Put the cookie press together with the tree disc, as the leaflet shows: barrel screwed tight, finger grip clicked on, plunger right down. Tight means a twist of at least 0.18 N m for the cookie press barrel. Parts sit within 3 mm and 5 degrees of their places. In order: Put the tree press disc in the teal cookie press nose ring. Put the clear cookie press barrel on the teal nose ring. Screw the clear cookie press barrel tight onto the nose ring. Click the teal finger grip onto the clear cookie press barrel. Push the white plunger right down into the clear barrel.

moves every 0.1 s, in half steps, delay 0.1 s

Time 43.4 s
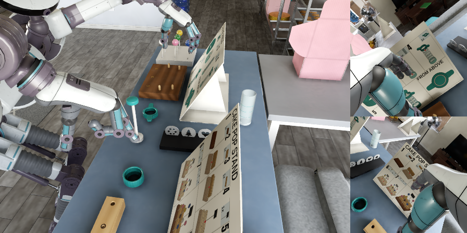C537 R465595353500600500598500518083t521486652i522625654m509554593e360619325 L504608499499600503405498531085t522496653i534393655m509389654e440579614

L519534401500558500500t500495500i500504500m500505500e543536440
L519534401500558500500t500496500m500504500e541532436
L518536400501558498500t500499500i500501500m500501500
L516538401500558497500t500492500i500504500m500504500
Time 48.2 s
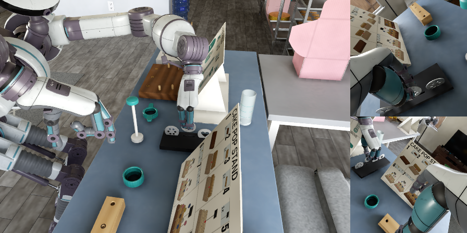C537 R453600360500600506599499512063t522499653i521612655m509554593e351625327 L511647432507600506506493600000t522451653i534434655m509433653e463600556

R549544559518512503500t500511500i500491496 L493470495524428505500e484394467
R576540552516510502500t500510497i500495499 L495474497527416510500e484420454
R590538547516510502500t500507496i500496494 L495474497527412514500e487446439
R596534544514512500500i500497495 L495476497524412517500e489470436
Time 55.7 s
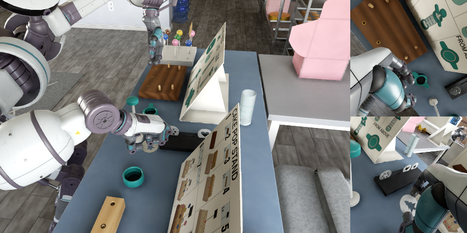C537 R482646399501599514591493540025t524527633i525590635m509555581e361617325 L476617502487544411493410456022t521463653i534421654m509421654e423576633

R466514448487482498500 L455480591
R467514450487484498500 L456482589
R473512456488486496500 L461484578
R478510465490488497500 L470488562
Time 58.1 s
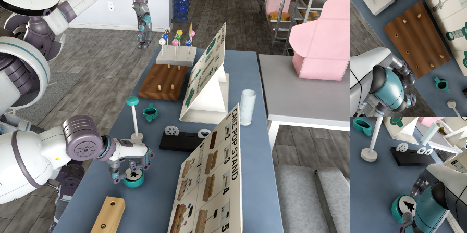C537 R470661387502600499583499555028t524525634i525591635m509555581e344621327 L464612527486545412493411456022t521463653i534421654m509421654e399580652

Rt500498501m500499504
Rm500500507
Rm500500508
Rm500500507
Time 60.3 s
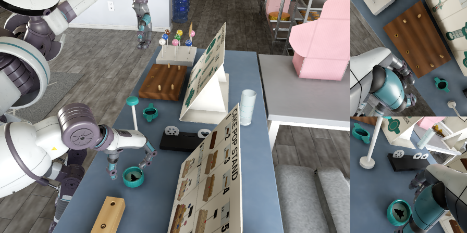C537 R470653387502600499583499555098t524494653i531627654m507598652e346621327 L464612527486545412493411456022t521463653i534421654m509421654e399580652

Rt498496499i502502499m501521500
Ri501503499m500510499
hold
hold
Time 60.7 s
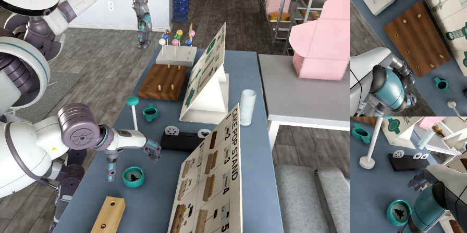C537 R470653387502600499583499555119t522487652i533627655m509629654e346621327 L464612527486545412493411456022t521463653i534421654m509421654e399580652

hold
Lt500502500i499497501m500501500
Lt500512502i498485503m499508495
Lt500530503i496469503m498522472
Lt500540500i492459499m499524453
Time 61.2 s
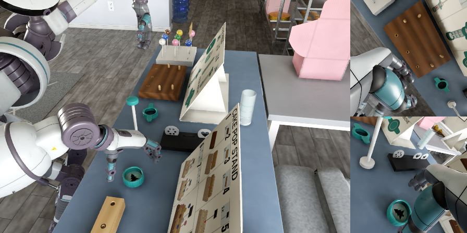C537 R470653387502600499583499555119t521486652i533629654m509630654e346621327 L464612527486545412493411456031t521470654i533411657m508426651e399580652

Lt501538497i494466496m499514450
Lm501503473
Li495493497m502500487
Lt500504499m501499495
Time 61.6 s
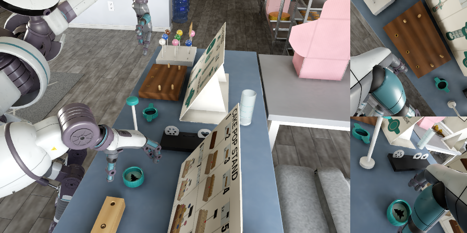C537 R470653387502600499583499555119t521486652i533629654m509630654e346621327 L464612527486545412493411456082t522511652i526373654m508446598e399580652

hold
hold
Lm500500499
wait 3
R518494513500498500500t500507501i500497500m500497500
R539488525500494500500t500511501i500493500m500493500
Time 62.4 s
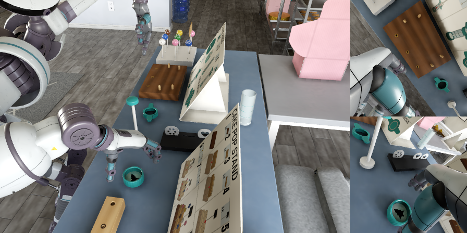C537 R470653387502600499583499555119t521486652i533629654m509630654e346621327 L464612527486545412493411456084t522514652i522374654m508445593e399580652

R561480539499492502500t500513501i500491500m500490500
R576474549500492503500t500512500i500492499m500489500
R584470558500490500500t500511500i500492499m500489500
R586470559500490500500t500507500i500491500m500489500
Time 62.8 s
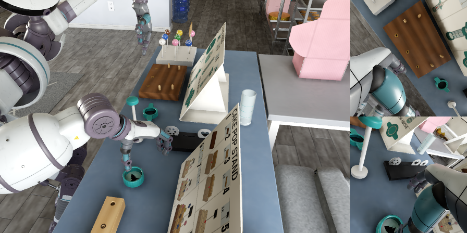C537 R481648394501600499580500559098t522501653i533618655m509620654e363617325 L464612527486545412493411456084t522514652i522374654m508445593e399580652

R586470559500490500500t500507500i500490500m500489500
R586470559501490498500i500494500m500495500
R587470560501490498500i500495500m500495500
R587470557501490498500t500503500i500499500m500499500
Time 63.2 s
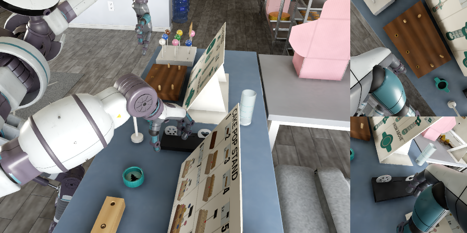C537 R500642407500600499576500565077t522510653i533607654m509607654e388609328 L464612527486545412493411456084t522514652i522374654m508445593e399580652

R587470557500490497500t500501500i500498500e602468533
R587470557500490497500t500501500m500499500e603474539
R586472559500490500500
R586470559500490500500
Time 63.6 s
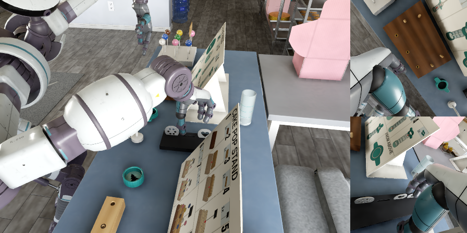C537 R519636420501600499570500571073t522512653i533605654m509606654e410602335 L464612527486545412493411456084t522514652i522374654m508445593e399580652

R587470557501490498500
R587468560501490498500
R587470560500490497500
R586470559500490497500e583478569
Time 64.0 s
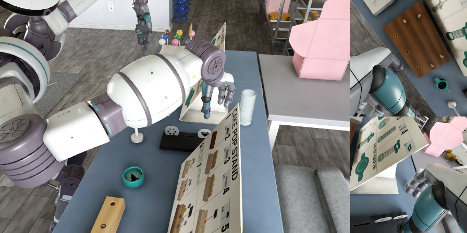C537 R537629433500600500565500576072t522512653i533604654m509605654e431595347 L464612527486545412493411456084t522514652i522374654m508445593e399580652

R587474557501490498500e584488575
R589478558500490500500
R590482559498490499500
R586492559500490497500
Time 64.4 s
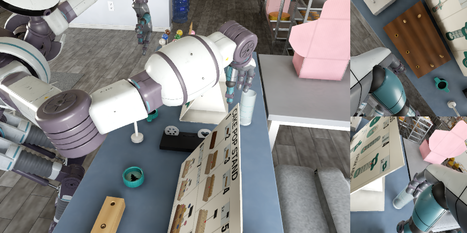C537 R556623445499600500558500581072t522512653i533604654m509605654e449590364 L464612527486545412493411456084t522514652i522374654m508445593e399580652

R576496552500492497500
R560498540500494497500
R534498522
hold
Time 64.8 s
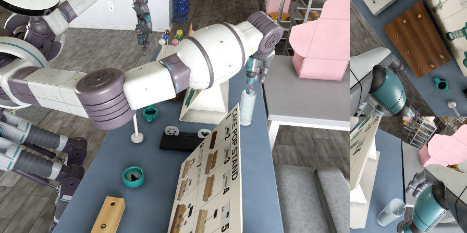C537 R572622457499600500553500585072t522512653i533604654m509605654e463588382 L464612527486545412493411456084t522514652i522374654m508445593e399580652

R501500496
R500500497500500500500
hold
hold
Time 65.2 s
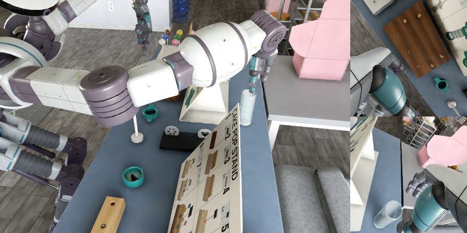C537 R573622457500600500553500585072t522512653i533604654m509605654e464588384 L463612527486545412493411456084t522514652i522374654m508445593e399580652

R500500500
hold
R500498497
R500498497
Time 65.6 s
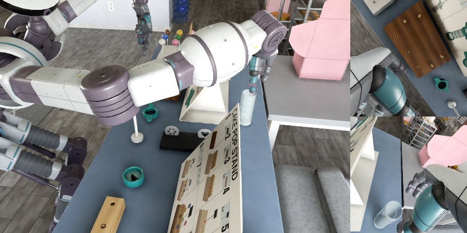C537 R574622458500600500553500585072t522512653i533604654m509605654e464588384 L464612527486545412493411456084t522514652i522374654m508445593e399580652

hold
hold
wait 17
R494510505
R487524508e495516487
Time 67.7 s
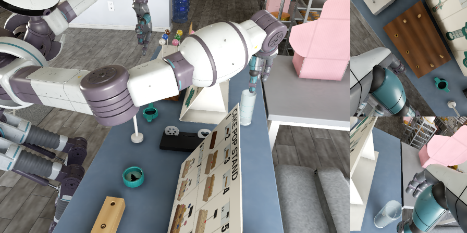C537 R573622457500600500553500585072t522512653i533604654m509605654e464588384 L464612527486545412493411456084t522514652i522374654m508445593e399580652

R483540510e494526481
R484550513t500502500i501498500m500498500e494524481
R487554511t500505500i501495500m500495500
R492556504i500495500
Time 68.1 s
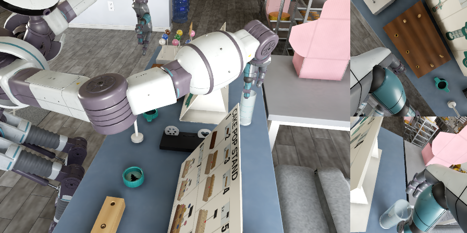C537 R570631460500600500553500585070t522513653i534603654m509604654e462592381 L464612527486545412493411456084t522514652i522374654m508445593e399580652

R499544502t500501500i500499500m500499500
R500530500t500505500i500498500m500498500
R499514502t499500500i500499500m501500500
Rt500504500i500497500m500497500
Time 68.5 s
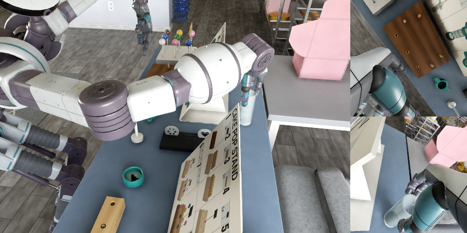C537 R569639460500600500553500585062t522518653i534600654m509600654e462595379 L464612527486545412493411456084t522514652i522374654m508445593e399580652

Rt500499500i500499500m500499500
Rt500501500i500499500m500499500
Rt500504500i500496500m500496500
Ri500495500m500495500
Rt500504500i500495500m500495500
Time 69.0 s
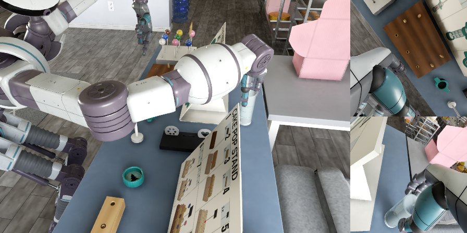C537 R569639460500600500553500585058t522519653i534597654m509598654e462595379 L464612527486545412493411456084t522514652i522374654m508445593e399580652

Rt500504500i500495500m500495500
Ri500495500m500495500
Rt500504500i500495500m500495500
Rt500499500i500501500m500499500
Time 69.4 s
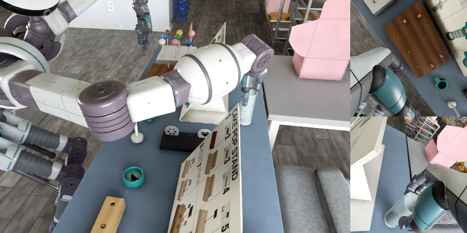C537 R569639460500600500553500585048t522523653i534591655m509591654e462595379 L464612527486545412493411456084t522514652i522374654m508445593e399580652

Rt500504500i500499500m500499500
Rt500509498i499497499m500498499
Rt501513498i499494499m500495499
hold
Rt500511498i500493499m500494498
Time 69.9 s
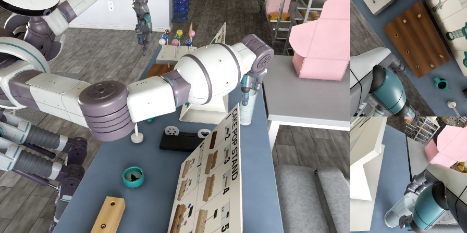C537 R569639460500600500553500585045t522525653i534590654m509590654e462595379 L464612527486545412493411456084t522514652i522374654m508445593e399580652

hold
hold
Rt501512498i499494499
R500500500
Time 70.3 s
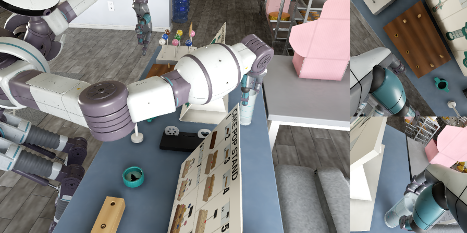C537 R569639460500600500553500585045t522524653i534589654m509590654e462595379 L464612527486545412493411456084t522514652i522374654m508445593e399580652

R502502501
hold
hold
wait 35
R500490500
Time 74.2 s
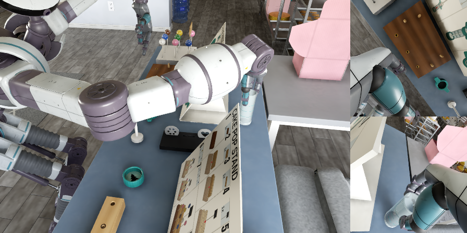C537 R569640460500600500553500585045t522524653i534589654m509589654e462595379 L464612527486545412493411456084t522514652i522374654m508445593e399580652

R500476500
R500452500
R500434500
R499420502
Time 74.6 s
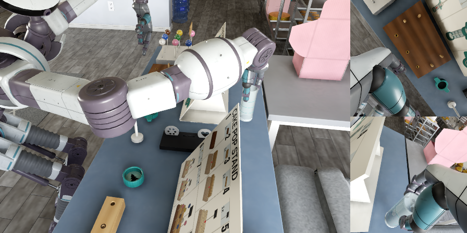C537 R570633460500600500553500585045t522524653i534589654m509589654e462593380 L464612527486545412493411456084t522514652i522374654m508445593e399580652

R500418500e502470514
R500424500e504474515
R500440500
R500464500
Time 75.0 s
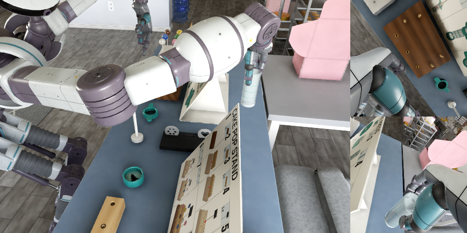C537 R569616460500600500553500585045t522524653i534589654m509589654e462587382 L464612527486545412493411456084t522514652i522374654m508445593e399580652

hold
hold
hold
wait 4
B496499499
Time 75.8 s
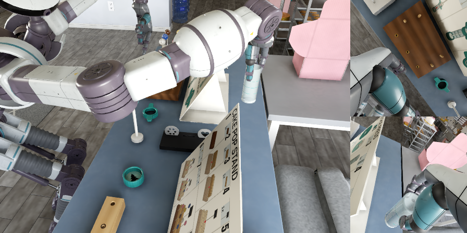C537 R569614460500600500553500585045t522524653i534589654m509589654e463585383 L464612527486545412493411456084t522514652i522374654m508445593e399580652

B486495496
B473491492
B460487489
B450484486
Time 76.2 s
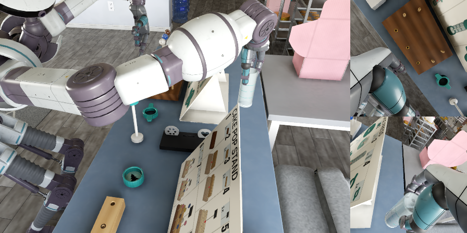C537 R563615454499600500554501584045t522524653i534589654m509590654e456585379 L458613522484544412493410456084t522514652i522374654m508445593e395580648

B443482485
B441481484
B443481484
B449483485
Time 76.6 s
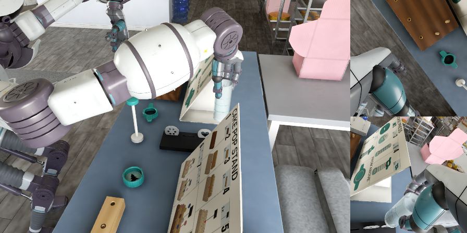C537 R537613430500600500558500582045t522524653i534589654m509589654e430585362 L435612503480545413490411456084t522514652i522374654m508445593e381580634

B457486488
R505502503 B468490491
B482494495
hold
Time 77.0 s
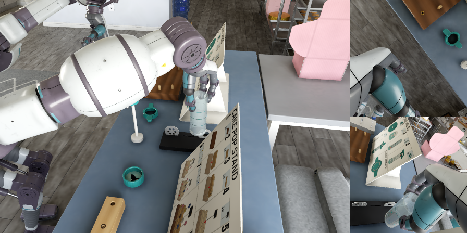C537 R518613414500600500560500580045t522524653i534589654m509589654e407585349 L419612491478545414489411456084t522514652i522374654m508445593e368580622

hold
hold
hold
hold
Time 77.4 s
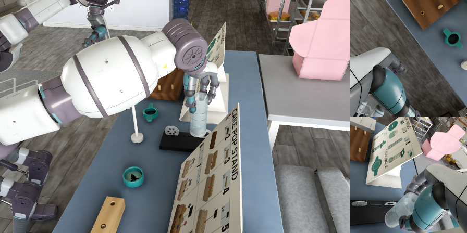C537 R520614415499600500560500580045t522524653i534589654m509590654e406585348 L421613492477545413489411457084t522514652i522374654m508445593e367580622

hold
hold
hold
hold
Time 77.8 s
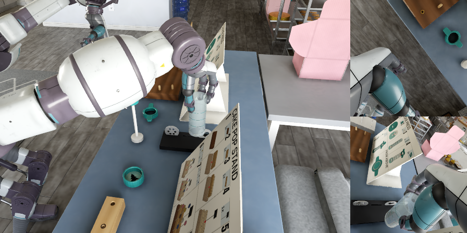C537 R519614415500600500560500580045t522524653i534589654m509589654e405585348 L420612491478545413489411457084t522514652i522374654m508445593e367580621

hold
hold
hold
hold
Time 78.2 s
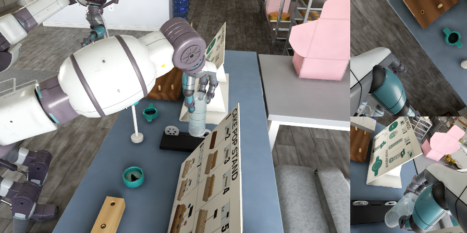C537 R519614415500600500560500580045t522524653i534589654m509589654e405585348 L420612491478545413489411457084t522514652i522374654m508445593e367580621

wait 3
R478504499500506500500 L507508480505498496500t500492502i500503501
R453510496500512500500 L516516457511496491500t500488502i500507501
R429514479500518500500 L524526431517494483500t500486501i500510500
R416516462500524500500 L530532413521492478500t499488500i499510500e565448426
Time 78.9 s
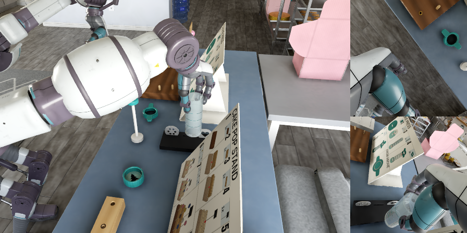C537 R515614415500600500564500577045t522524653i534589654m509589654e402585344 L422614487480549415487413453075t522507653i522378655m508445593e371578618

R412514445500528500500 L530536403523492475500t499500500i499499500e572442409
R414514434502528501500 L530536399523492472500t500496500i500504500m500500499e571440401
R418516429502528501500 L530536399521494471500t500499500i500500499m500501500e569444389
R418518432502528501500 L530536399518494471500e564448383
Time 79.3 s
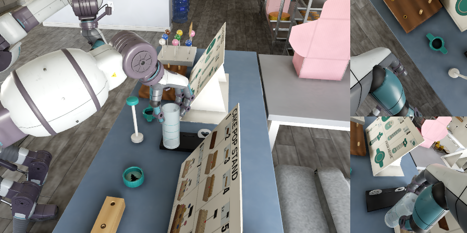C537 R497618404500600500578500563045t522524653i534589654m509589654e384586326 L429622468493563423475424440064t521499654i521384655m508445593e386567600

R415524440500526500500 L529536398515494469500t500498500i500502500m500500501e557452379
R417528451499522502500 L525532403514496470500t500499500m500499500e556474383
R442520471499514502500 L517522431508498479500t500495500i500507501m500500497e541494419
R472512487 L511514464504498488500t500499500i500501500m501500500e521498456
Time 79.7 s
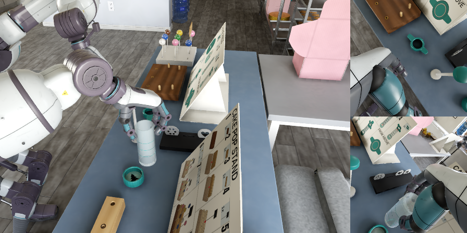C537 R479623391501600500588499547045t522525653i534589654m509589654e364591313 L436630447509572431463438431059t521496654i521388655m508446593e399559575

R488506499500502503500 L509508484501498491500i500501500m500500501
R490504500 L506506485502500494500t500497500i500504500m500500499
R488506496 L503506478502500494500t500501500i500499500m499500500
R487506494500502500500 L501508474503500492500t500496500i500503500m500500499e531548478
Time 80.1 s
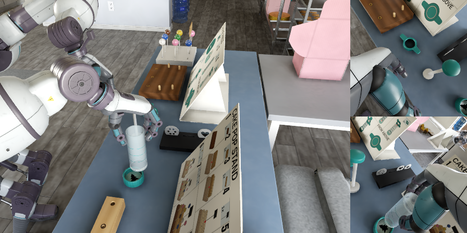C537 R474625389500600500590500544045t522525653i534589654m509589654e360593311 L438632441515573433459443429055t521494654i521392655m509446592e403558568

R487506494 L503508475503500492500t500501500i500497500m500500501e553612488
R491506496500502500500 L509510484502500494500m500500501e555640492
R491506499 L512508487501498496500e539608486
R490504497500502500500 L507508483499498494500e526574477
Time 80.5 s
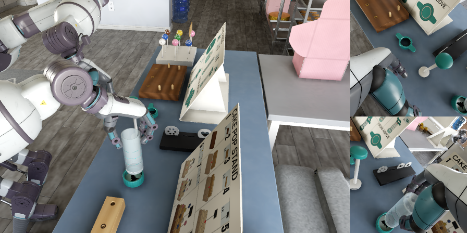C537 R472626387500600500590500543045t522525653i534589654m509589654e357594309 L439634436518573434456446428054t521493654i521391655m508446592e411576564

R488500496500502500500 L509514457503500485500e532578452
L517528424507500476500e543600413
L528538402508502469500e538588385
R504504498 L530542396507502466500e527562387
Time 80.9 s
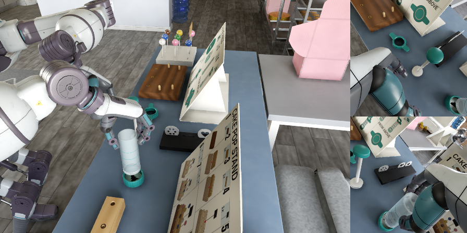C537 R469626387500600500591500542045t522525653i534589654m509589654e356595308 L442636428525573436451453427055t521493654i521390655m508446593e418594553

L529542400506504460500e517546390
L530544406504506456500e510540404
L536550418502508452500e505542425
L542556437502512450500e501566447
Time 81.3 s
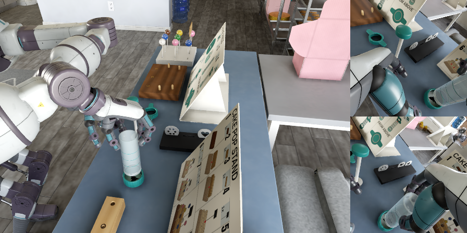C537 R470627387500600500591500542045t522525653i534589654m509589654e356595309 L449645407541568439438471427055t521493654i521390655m508446593e423605531

L541558463502514450500e498596482
L536552487498514454500e493604510
L524534500496510468500e492576521
L509516504e495538514
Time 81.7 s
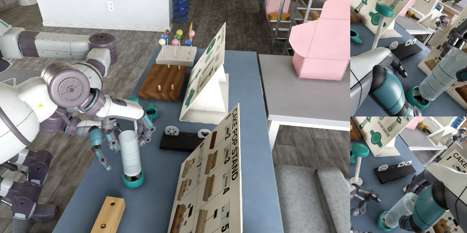C537 R470627387500600500591500542045t522525653i534589654m509589654e356595308 L459655397556552435426496433055t521493654i521390655m508446593e422622525

hold
L500500500500500497500
hold
hold
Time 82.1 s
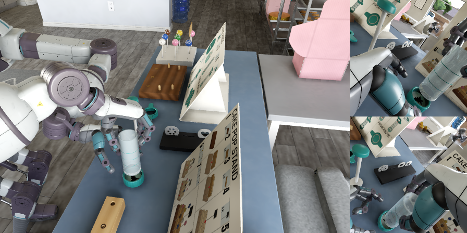C537 R470627387500600500591500542045t522525653i534589654m509589654e356595309 L460657397558547433424500435055t521493654i521390655m508446593e422626526

hold
hold
L502500501
hold
hold
